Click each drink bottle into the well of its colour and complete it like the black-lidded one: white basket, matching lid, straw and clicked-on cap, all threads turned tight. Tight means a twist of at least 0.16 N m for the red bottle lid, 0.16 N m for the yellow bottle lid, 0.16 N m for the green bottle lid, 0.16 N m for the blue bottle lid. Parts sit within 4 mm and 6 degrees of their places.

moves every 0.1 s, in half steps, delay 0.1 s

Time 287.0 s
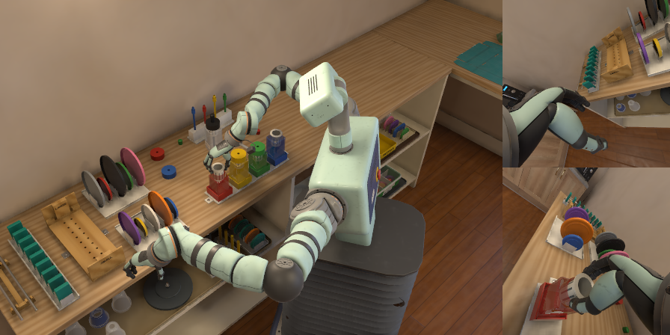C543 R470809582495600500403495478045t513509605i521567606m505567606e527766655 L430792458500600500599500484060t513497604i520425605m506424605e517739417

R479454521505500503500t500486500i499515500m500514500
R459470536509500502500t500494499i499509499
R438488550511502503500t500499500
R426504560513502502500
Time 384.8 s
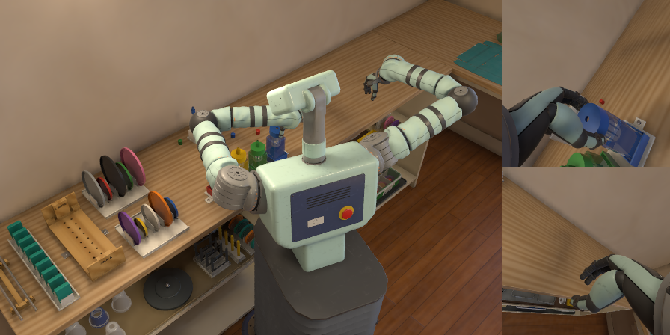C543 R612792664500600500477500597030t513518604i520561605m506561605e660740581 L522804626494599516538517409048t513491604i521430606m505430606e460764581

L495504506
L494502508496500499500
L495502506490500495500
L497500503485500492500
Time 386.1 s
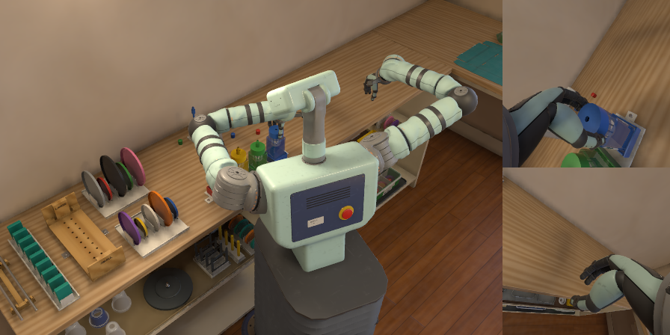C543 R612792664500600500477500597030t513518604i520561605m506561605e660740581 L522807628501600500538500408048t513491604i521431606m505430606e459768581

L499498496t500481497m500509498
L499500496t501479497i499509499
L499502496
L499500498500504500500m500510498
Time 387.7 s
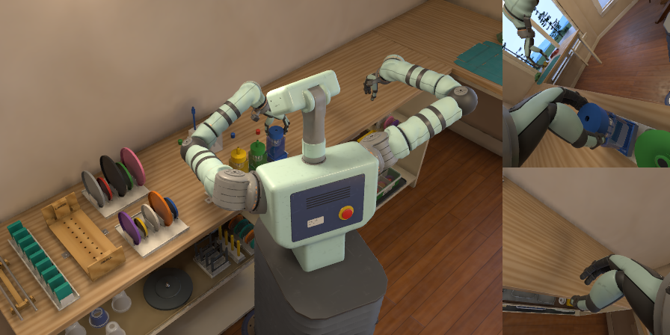C543 R612792664500600500477500597030t513518604i520561605m506561605e660739581 L521808628499600499400499496048t514491605i521430605m505430606e455784576

L501500498500586500500
L501500498500564500500t499485498i499507499m501507498
L499500498500538500500t500495500i500502500m500502500
L499500498500518500500t500501500i500499500m500499500
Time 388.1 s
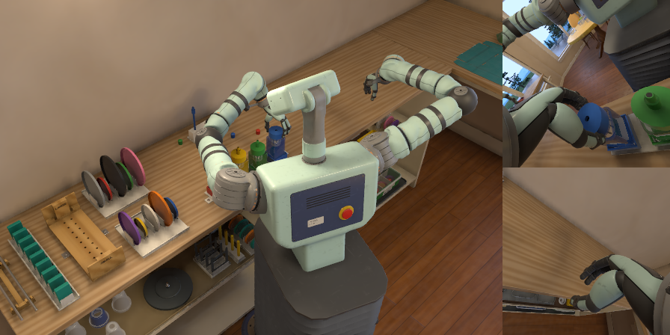C543 R612792664500600500477500597030t513518604i520561605m506561605e660739581 L522808628499600499410500544049t514491604i521430605m505430605e465779581

L499498498501508502500t500501500i500499500m499499500
L499498496501504502500t500501500i500498500m500498500
L499498496502498499500t499502500i500498500m500497500
L499498496501490498500t499506500i500495500m500495500
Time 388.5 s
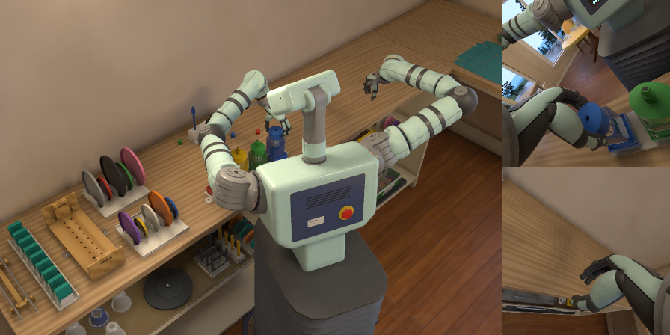C543 R612792664500600500477500597030t513518604i520561605m506561605e660739581 L522808628499600499411499546053t514494605i521428605m505428605e466779582

L498498494501472498500t499507500i499495500m500494500
L501496496502450499500t499505500m500496500
L499496496500426500500t499502500e453534475
L497498497500408500500i500499500
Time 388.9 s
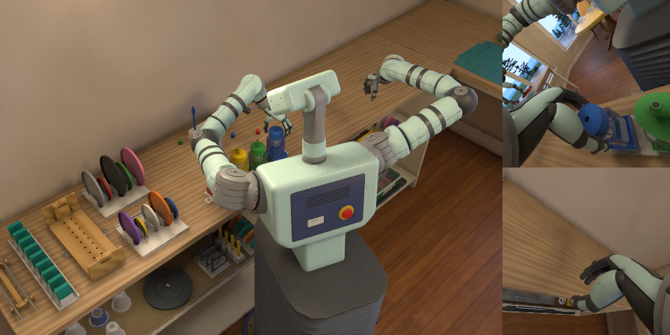C543 R612792664500600500477500597030t513518604i520561605m506561605e660739581 L522808628499600500401499511064t513500605i520423605m505422605e458784578

L497498497502400499500t500499500
L499496496502400499500t500499500e456506473
L501496498499400498500
L499498498499400498500
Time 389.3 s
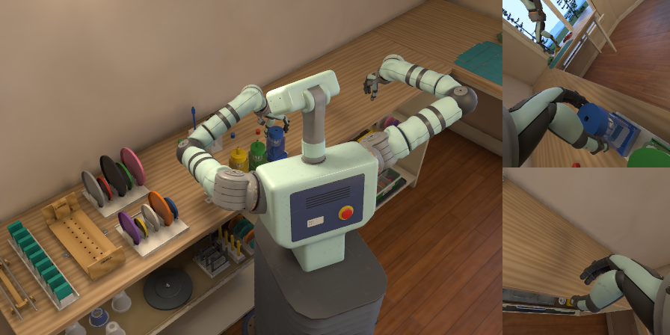C543 R612791664500600500477500597030t513518604i520561605m506561605e660739581 L522808628499600500420499440064t513499605i520423605m505422605e448785572

L499498498502398499500e500478506
L499496498502398499500
L499496498500398500500
L499496498500398500500
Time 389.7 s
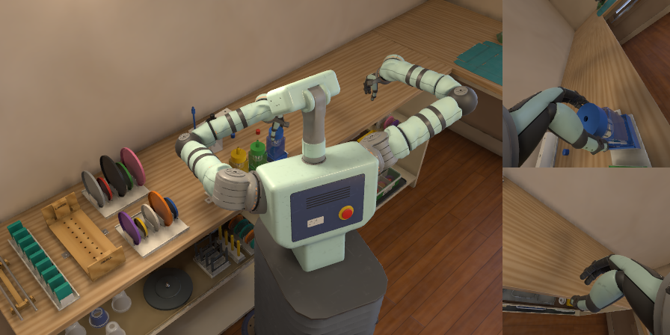C543 R612792664500600500477500597030t513518604i520561605m506561605e660739581 L522808628500600500485499401064t513499605i520423605m505422605e450778576

L499496498500398500500
L499496498500400500500t500498500i500503500m501503500
L499496498501416502500t500495500i500505500m501505500
L498494499501438502500i500505500
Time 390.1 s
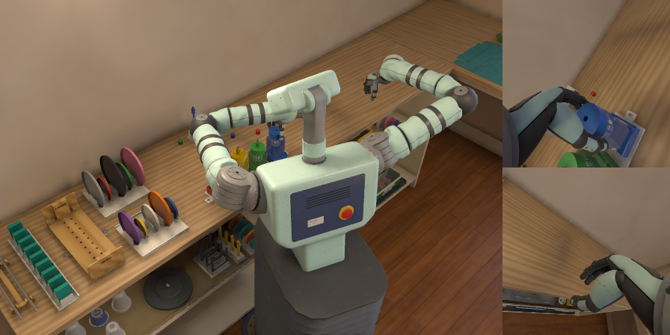C543 R612792664500600500477500597030t513518604i520561605m506561605e660739581 L522808628500600500553500415060t513497605i520425605m506425605e463763582

L497494497500466500500t500495500i500505500m500505500
L497496497500488500500t500496500i500505500m500505500
Lt500496500i500505500m500505500
L499498496500504500500t500501500i500501500m500502500
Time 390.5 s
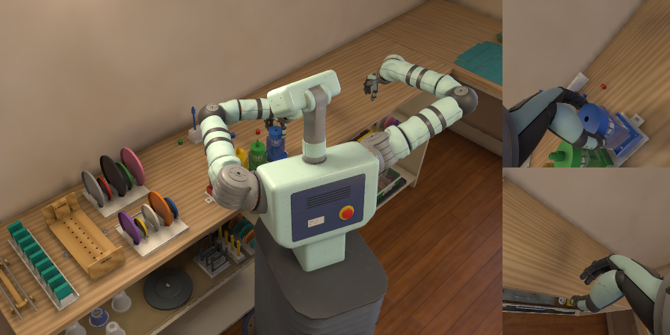C543 R612792664500600500477500597030t513518604i520561605m506561605e660739581 L522808628500600500565500424051t513493605i520430605m506430606e467758583

L501498496500524500500t500493500i499503500m500503499e482534497
L501498498500548500500t500485499i499506500m499506499
L499498496499574498500t500480497i499510499m499509498
L499498496499594498500m500509498
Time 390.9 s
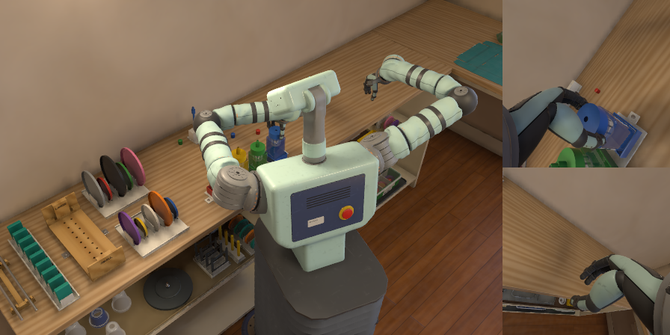C543 R612792664500600500477500597030t513518604i520561605m506561605e660740581 L522808628500600499536499407049t513491605i520430605m505430605e459768581

L499498496500600500500t501481497i500512499m500511498
L499498496502602499500
L499498498502604499500i499511499
L498498499500602500500
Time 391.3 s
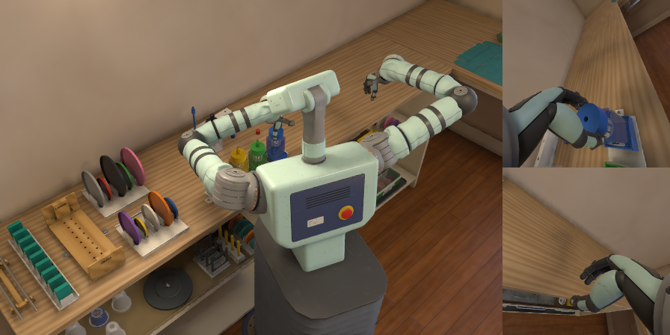C543 R612792664500600500477500597030t513518604i520561605m506561605e660740581 L522808628499600500461499408048t513491604i520431605m505430605e448782574

L498498499499602498500
L499498498499602498500e511524497
L499498498499602498500
L499498498500602500500t499480497
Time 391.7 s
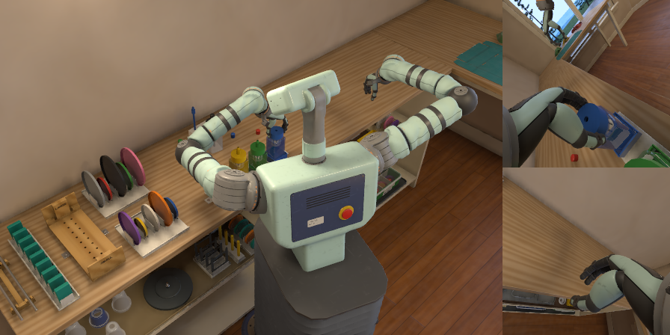C543 R612791664500600500477500597030t513518604i520561605m506561605e660739581 L522808628500600500408499461048t514492604i520431605m505431605e450786573

L499498498500602500500
L499498498500598500500
L499496498500582500500
L499496498500562500500
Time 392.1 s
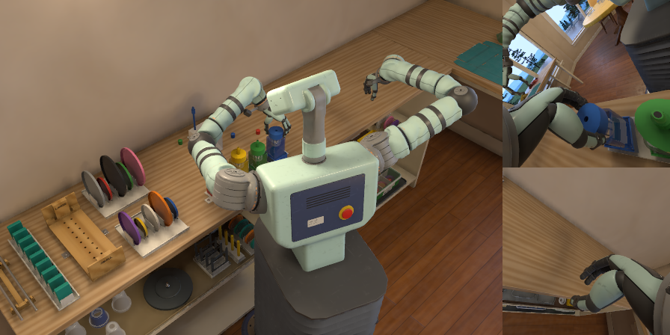C543 R612792664500600500477500597030t513518604i520561605m506561605e660739581 L522808628500600500405500530048t514492604i520431605m505431605e461781579

L499496498500534500500
hold
L499496498501502502500
hold
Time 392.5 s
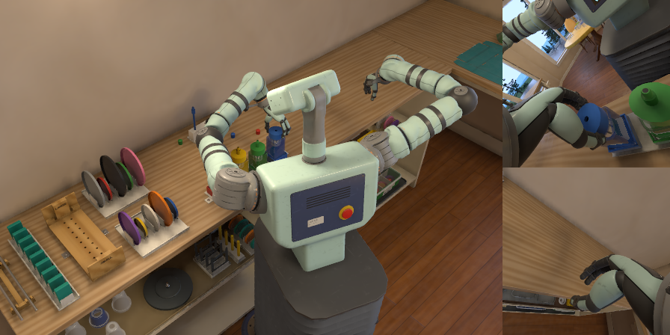C543 R612792664500600500477500597030t513518604i520561605m506561605e660739581 L522808628501600500410501545048t514492604i520431605m505431605e465779581

Lt498485499i499508500m500507499
L499496498501502502500t499495500i500503500m500502500
L499496498501504502500t500501500i500499500m500499500
L499498498500504500500t500501500i500499500m500499500
L499498498500500500500t500502500i500498500m500498500
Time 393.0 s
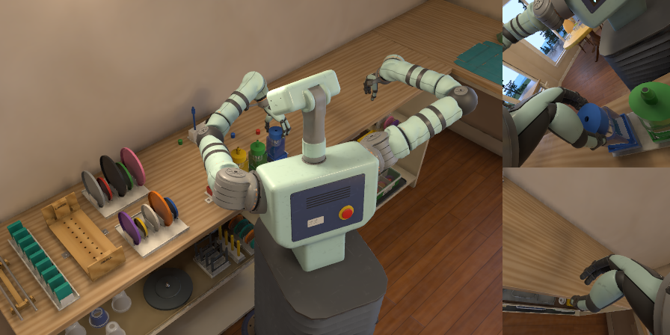C543 R612792664500600500477500597030t513518604i520561605m506561605e660739581 L522808628500600500411500546051t515493605i520430606m505430605e465779581

L499498496501476502500t499502500i500498500m500498500
L499496496501446502500t499505500i500494500m500495500e461530482
L497496497502420499500t499505500i500494500m500494500
L497498497502406499500t499504500
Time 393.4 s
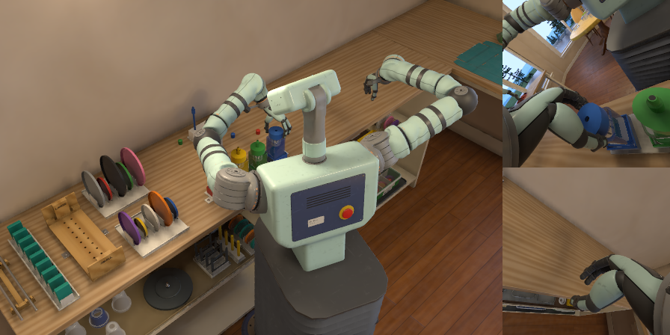C543 R612792664500600500477500597030t513518604i520561605m506561605e660740581 L522809628499600500402499520058t514497605i520426606m505426605e457784578

L499496496500400500500
L499498496499400498500t499500500e456504473
L499496498501400498500
L499498498502398499500e486486494
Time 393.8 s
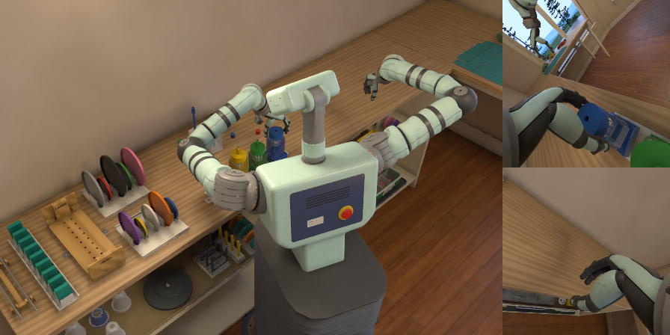C543 R612791664500600500477500597030t513518604i520561605m506561605e660739581 L522809628499600500415499448064t513499605i520423606m505423605e447784572

L499498498500398500500
L499496498500398500500
L499496498500398500500
L499496498502398499500
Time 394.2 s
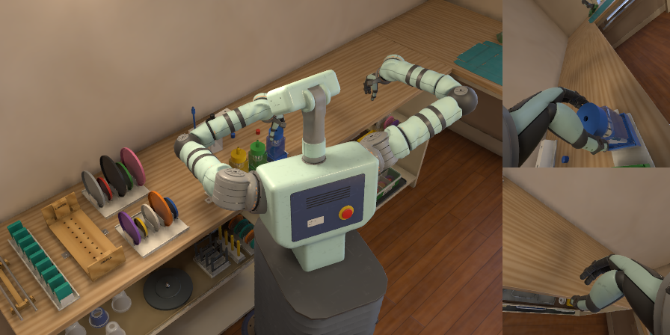C543 R612792664500600500477500597030t513518604i520561605m506561605e660739581 L522809628499600499475499403064t513499605i520423606m505423605e450777576

L499496498502398499500
L499496498500400500500t500498500i500502500m500503500
L499494498500416500500t500496500i500504500m500505500
L497494497501438502500t500496500
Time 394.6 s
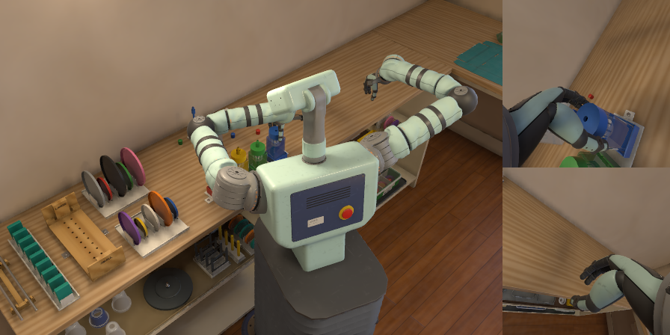C543 R612792664500600500477500597030t513518604i520561605m506561605e660739581 L522809628500600500547500412062t513498605i520424606m505424605e463762582

L497496497501466502500t500496500i500504500m500505500
L499496496500488500500t500496500i500504500m500505500
Lt500496500i500504500m500505500
L499496498500504500500t500496500i500504500m501500500
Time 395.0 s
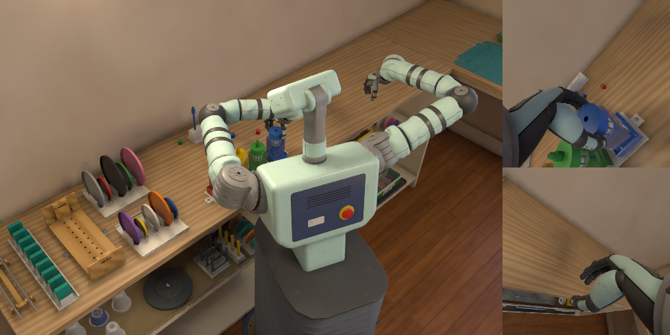C543 R612792664500600500477500597030t513518604i520561605m506561605e660739581 L522808628500600500566500424052t513494605i520429606m505429606e467758583

L499496498500524500500t500501500i500501500m500499500e480534496
L499498496499548498500t500493500i500502500m500504499
L499498496499574498500t500486499i499506499m500509498
L499498496500592500500t501480498i499509499m500511498
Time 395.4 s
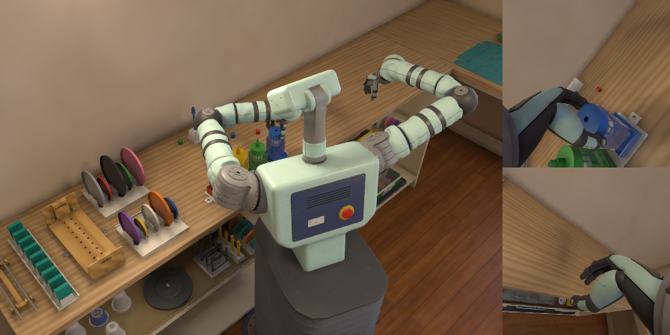C543 R612792664500600500477500597030t513518604i520561605m506561605e660739581 L522808628500600500544499410050t513492605i520429606m505429605e459768581

L499498496500600500500i499509499
L499498496500602500500t500480497i499510499m500512498
L499498496500602500500
L499498498499602498500
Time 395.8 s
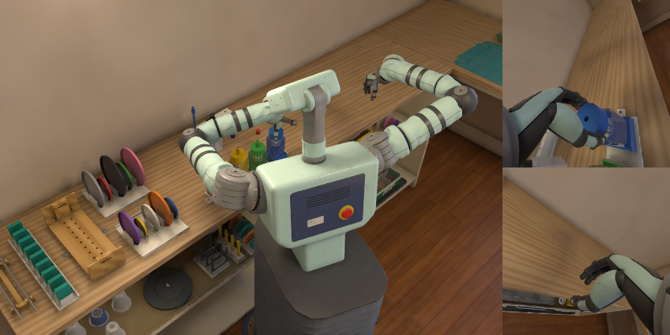C543 R612792664500600500477500597030t513518604i520561605m506561605e660739581 L522809628499600499471499404048t514491605i520430605m505430605e448781574

L499498498499602498500e492534488
L499498498499602498500
L499498498499602498500
L499498498499602498500
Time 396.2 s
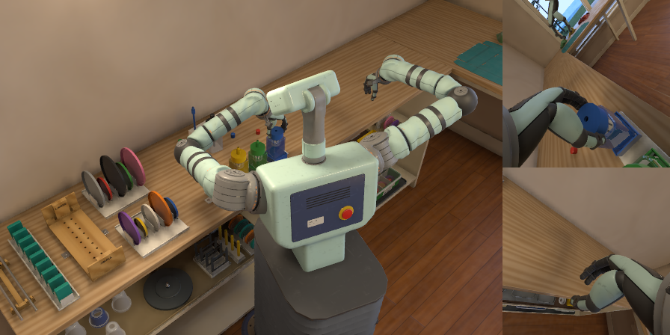C543 R612792664500600500477500597030t513518604i520561605m506561605e660740581 L522809628499600500412499452048t514491605i520431605m505431605e449785573

L499498498500602500500e557492531
L499498498500600500500
L499498498500584500500
L501498498500562500500
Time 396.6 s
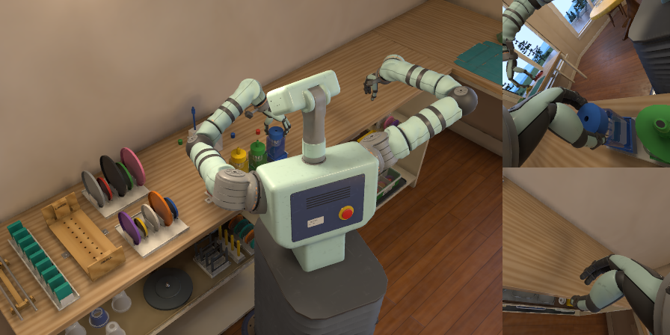C543 R612792664500600500477500597030t513518604i520561605m506561605e660739581 L522809628500600500403500524048t514492605i520431605m505431605e461782579

L499496496500534500500
L499496496
L499496498501502502500
Lt498480497i500510499m500510498
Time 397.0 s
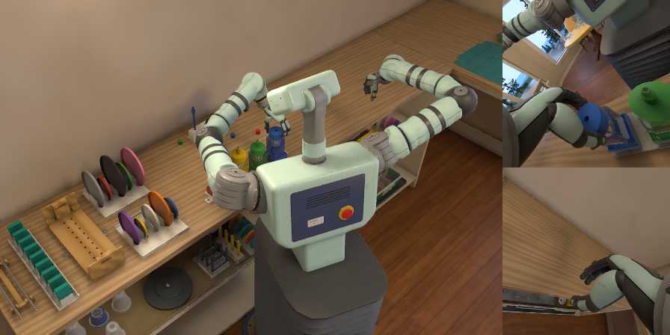C543 R612792664500600500477500597030t513518604i520561605m506561605e660739581 L522809628500600500410500544048t514492605i520431605m505431605e464780581

hold
Lt498485499i500507500m500508499
L499498496500502500500t500495500i499502500m500503500
L499498496500504500500t500501500i499499500m500499500
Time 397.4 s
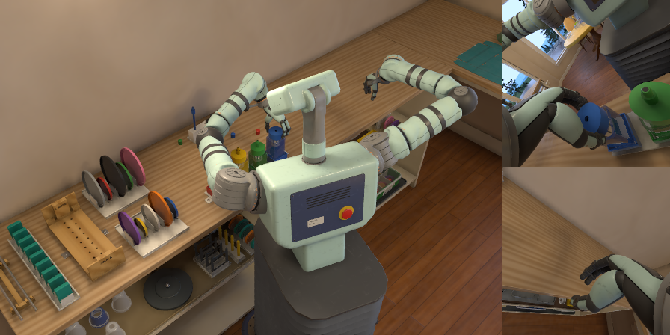C543 R612792664500600500477500597030t513518604i520561605m506561605e660739581 L522809628500600500410500544049t514492605i521431605m505431605e465780581

L499498498500506500500t500501500i499499500m500499500
L499498498500502500500t500501500i500498500m500498500
L499496496500476500500t500502500i500498500m500498500
L499496496500444500500t500505500i500494500m500494500
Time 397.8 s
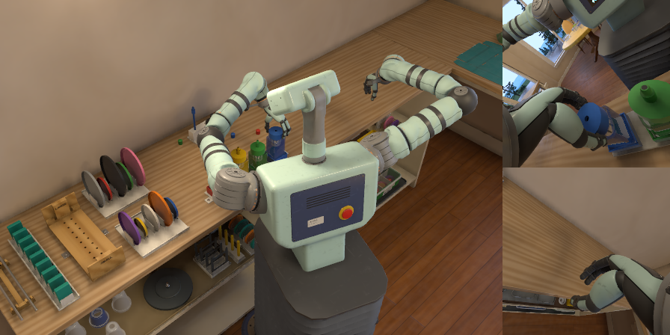C543 R612792664500600500477500597030t513518604i520561605m506561605e660739581 L522809628500600500410500544053t514494605i520429605m505429606e463780581

L497498497500420500500t499506500i500494500m500494500
L497498497500406500500t499504500
L499496496500400500500e446518468
L499496496502400499500t499500500
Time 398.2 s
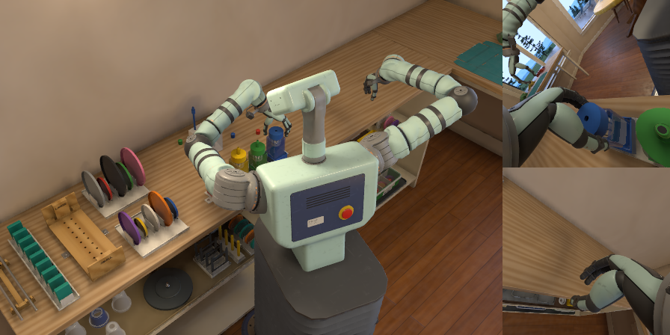C543 R612791664500600500477500597030t513518604i520561605m506561605e660739581 L521809628499600500401499483064t514500605i520423605m505423606e451785574

L499498498502400499500
L499498498499398498500e486482496
L499496498499398498500
L499496498502398499500
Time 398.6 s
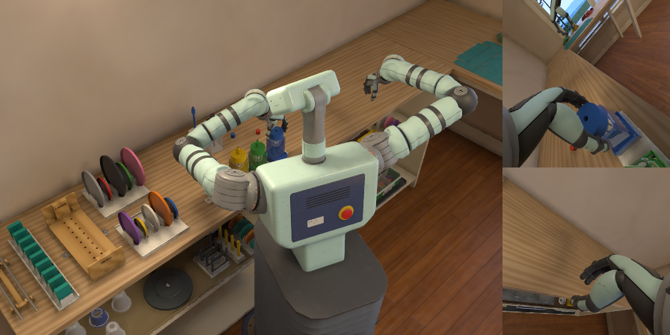C543 R612792664500600500477500597030t513518604i520561605m506561605e660739581 L522809628500600499441499419064t513500605i520422605m505423606e447781573

L499496498502398499500
L499496498500398500500
L499496498500398500500
L499496498500400500500t500498500i500503500m500503500
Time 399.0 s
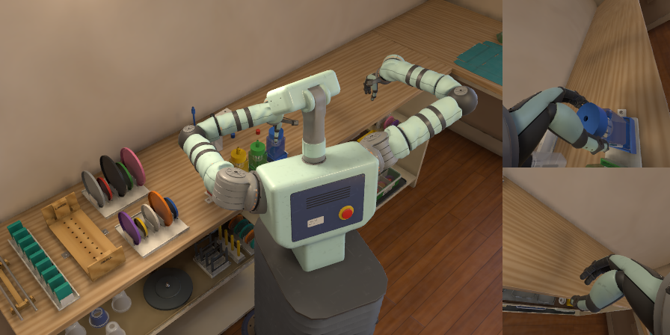C543 R612792664500600500477500597030t513518604i520561605m506561605e660739581 L522809628500600499514499401064t513499605i520422605m505423606e456769579

L499496498501416502500t500496500i500505500m500505500
L499494498501438502500i500505500
L497494497500466500500t500496500i500505500m500505500
Lt500496500i500505500m500505500
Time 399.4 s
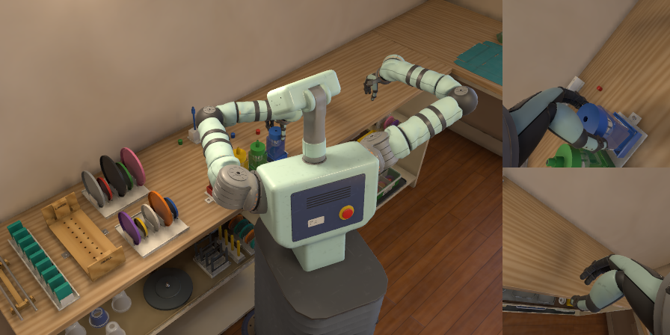C543 R612792664500600500477500597030t513518604i520561605m506561605e660739581 L522809628500600500564500423056t513496605i520427605m505427606e467758583

Lt500496500i500505500m500505500
L499496498500504500500t500496500i500501500m500500499
L501496498500524500500t500498500i500501500m500501499e482532497
L501498496500548500500t500491500i500505500m500505499
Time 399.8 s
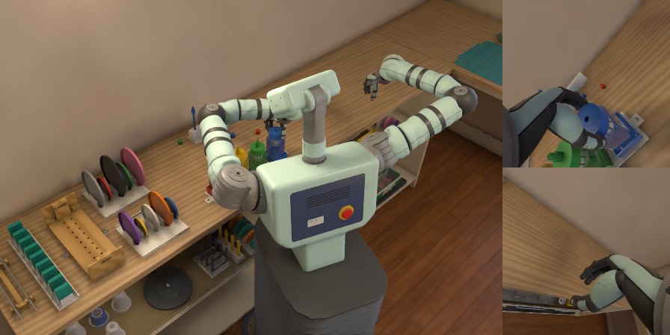C543 R612792664500600500477500597030t513518604i520561605m506561605e660739581 L522809628500600500562500422051t513494605i520430605m505430605e465760583

L499498496500572500500t501484498i499509499m500510498
L499498496500592500500t501482498i499511499m500511498
L499498496499600498500t501481497i499512499m500511498
L499498496500602500500m500511498
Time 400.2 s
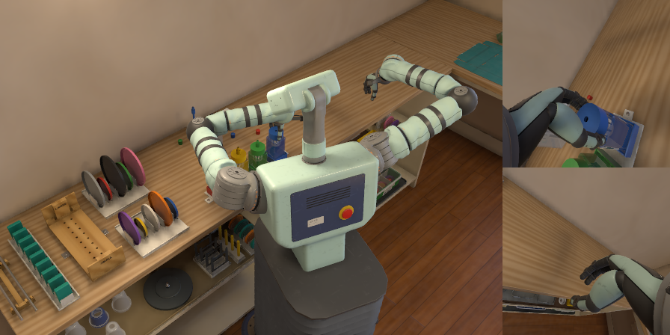C543 R612792664500600500477500597030t513518604i520561605m506561605e660739581 L522809628500600499509499400048t513492605i520431605m505431605e452775577

L501498496500602500500
L501498496499602498500
L499498496499602498500e492534486
L499498496500604500500
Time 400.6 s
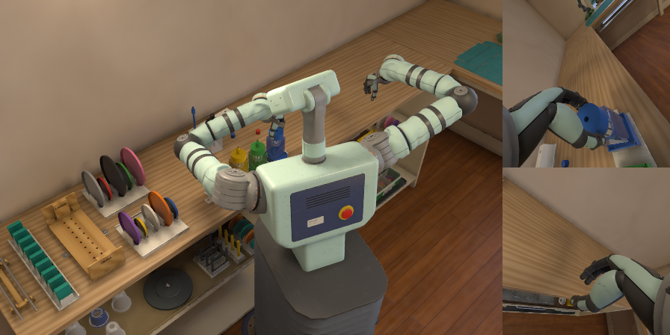C543 R612792664500600500477500597030t513518604i520561605m506561605e660739581 L522809628500600499437499422048t513492604i520431605m505431605e446784572

L499498498500602500500
L499498498500602500500
L499498496500602500500e557494531
L499498496500600500500
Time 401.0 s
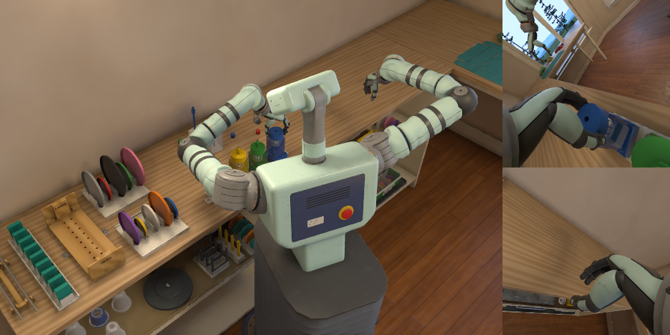C543 R612792664500600500477500597030t513518604i520561605m506561605e660739581 L522809628500600500401500488048t513492604i520431605m505431605e454784576

L499498498502584499500
L499496498502562499500
L499496496500532500500t499480498
L499496496501510502500
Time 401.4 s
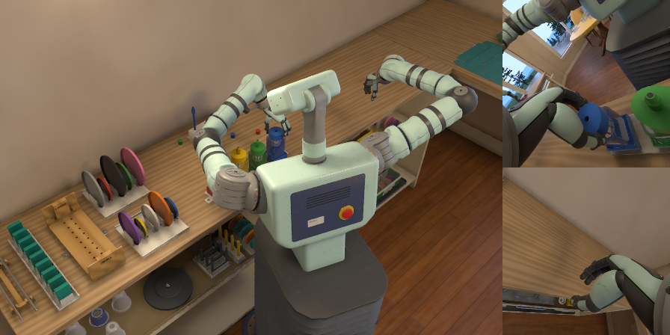C543 R612792664500600500477500597030t513518604i520561605m506561605e660739581 L522809628501600500410501543048t514492604i520431605m505432605e464780581

hold
hold
L498498499500502500500t499490499i500505499m500505499
L498498499500504500500t501500500i500499500m500501500
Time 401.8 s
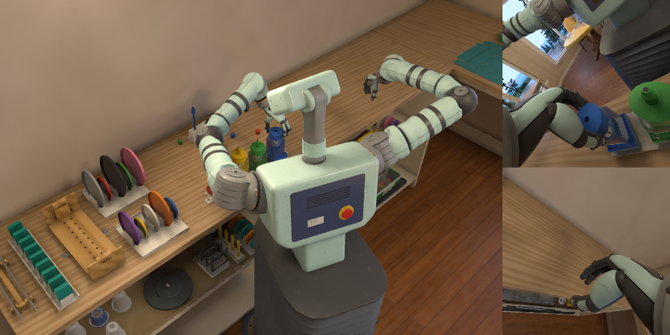C543 R612792664500600500477500597030t513518604i520561605m506561605e660739581 L522809628500600500410500545048t514492605i520431605m505432605e465780581

L499496498500506500500t500501500m500499500
L499496498500500500500t500502500i500499500m500499500
L499498496500474500500t499502500i500498500m500498500
L497498497500446500500t500503500i500497500m500497500
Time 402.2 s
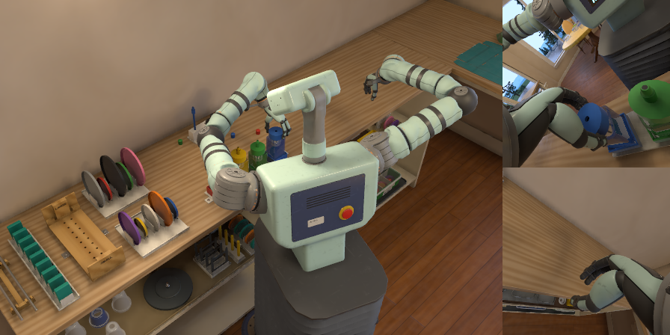C543 R612792664500600500477500597030t513518604i520561605m506561605e660739581 L522809628500600500410500544052t514495605i520429605m505430605e463780580

L497498497502422499500t499506500i500493500m500493500
L499496496502406499500t499504500
L499496496500400500500e446516468
L499496496500400500500
